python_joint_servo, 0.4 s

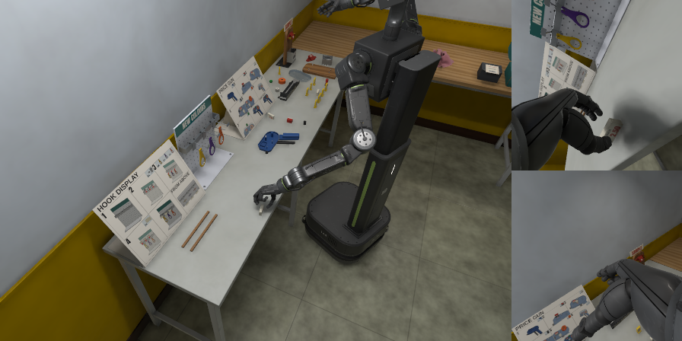R joints 120 45 -83 134 -112 70 -36, 431 -8 554, 28 79 -54, 93 -37 -7, 81, tips 13 -10 103, 18 89 104, 3 90 105, -11 90 102, -24 88 86. L joints -52 19 60 79 77 -19 -56, 22 712 41, -8 45 -89, -83 -52 -19, 34, tips 12 -16 104, 20 -62 105, 6 -63 105, -8 -34 56, -17 -33 50. Torso joints 821. Base. Camera -675 1319 1154, 55 -45 -70, -63 -77 0
right.servo_j([2.100, 0.787, -1.445, 2.331, -1.949, 1.219, -0.622])
right.gripper.move(0.081)
right.move_thumb(0.013, -0.010, 0.103)
right.move_index(0.018, 0.089, 0.104)
right.move_middle(0.003, 0.090, 0.105)
right.move_ring(-0.011, 0.090, 0.102)
right.move_little(-0.024, 0.088, 0.086)
left.servo_j([-0.902, 0.335, 1.040, 1.387, 1.336, -0.331, -0.985])
left.gripper.move(0.034)
left.move_thumb(0.012, -0.016, 0.104)
left.move_index(0.020, -0.062, 0.105)
left.move_middle(0.006, -0.063, 0.105)
left.move_ring(-0.008, -0.034, 0.056)
left.move_little(-0.017, -0.033, 0.050)
torso.move(0.821)
base.move(0.000, 0.000, 0.000)

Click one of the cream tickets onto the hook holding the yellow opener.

left.servo_j([-0.853, 0.371, 1.022, 1.270, 1.494, -0.316, -1.175])
left.gripper.move(0.035)
